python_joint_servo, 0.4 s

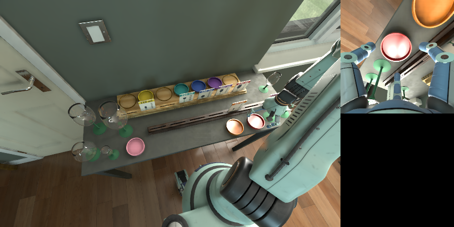R joints 54 32 118 13 27 -75, 236 -351 67, 0 0 -100, 99 17 0, 105, tips 0 -60 147, 52 30 147, -52 30 147. Torso joints 286. Base. Head -14 62. Camera 34 195 717, 45 -11 -88, -24 -97 0
arm.servo_j([0.936, 0.556, 2.056, 0.224, 0.470, -1.302])
arm.gripper.move(0.105)
arm.move_thumb(0.000, -0.060, 0.147)
arm.move_index(0.052, 0.030, 0.147)
arm.move_middle(-0.052, 0.030, 0.147)
torso.move(0.286)
base.move(0.000, 0.000, 0.000)
head.move(-0.240, 1.086)

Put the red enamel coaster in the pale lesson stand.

arm.servo_j([0.932, 0.596, 2.054, 0.238, 0.431, -1.312])
arm.gripper.move(0.106)
arm.move_thumb(0.000, -0.061, 0.147)
arm.move_index(0.053, 0.031, 0.147)
arm.move_middle(-0.053, 0.031, 0.146)
head.move(-0.238, 1.086)
